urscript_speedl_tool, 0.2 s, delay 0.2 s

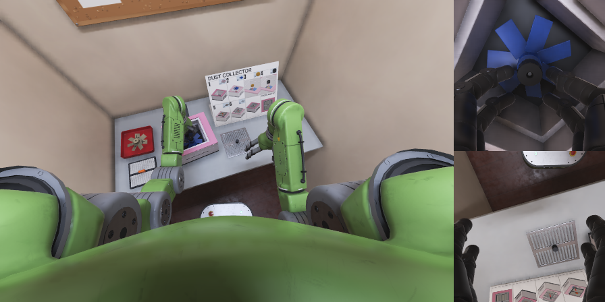R 160 591 262, 0 100 0, -100 0 -5, 126, tips 18 -74 147, 18 74 147, -18 74 147, -18 -74 147. L -221 749 432, 0 100 0, -54 0 -84, 35, tips 18 26 146, 18 -26 147, -18 -25 146, -18 25 147. Base. Camera 1623, 0 91 41, 100 0 0

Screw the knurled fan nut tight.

speedl(in_tool([0.000, 0.000, 0.000, 0.00, 0.00, 0.00]), a=5) # right
rq_move(0) # right
set_thumb([0.000, 0.000, 0.000]) # right
set_index([0.000, 0.000, 0.000]) # right
set_middle([0.000, 0.000, 0.000]) # right
set_ring([0.000, 0.000, 0.000]) # right
speedl(in_tool([0.001, 0.027, 0.004, 0.00, 0.00, -1.66]), a=5) # left
rq_move(183) # left
set_thumb([0.000, 0.000, 0.000]) # left
set_index([0.000, 0.000, 0.000]) # left
set_middle([0.000, 0.000, 0.000]) # left
set_ring([0.000, 0.000, 0.000]) # left
set_base([0.000, 0.000, 0.00])
